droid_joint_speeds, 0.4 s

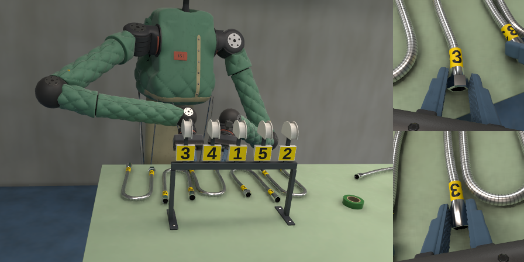R joints 64 47 -93 126 -164 85 95, 684 -151 17, 71 -10 -70, -14 -99 0, 20. L joints 21 22 -43 121 -160 71 16, 680 -44 17, 59 -46 -66, -62 -78 0, 26. Torso joints 671. Camera 1797 -568 522, -89 34 -30, 34 94 7

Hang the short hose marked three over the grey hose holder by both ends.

[0.22, 0.11, 0.00, 0.10, 0.19, -0.09, -0.39, 1.00, 0.14, -0.01, 0.06, 0.06, 0.13, 0.17, 0.01, 1.00, 0.002]
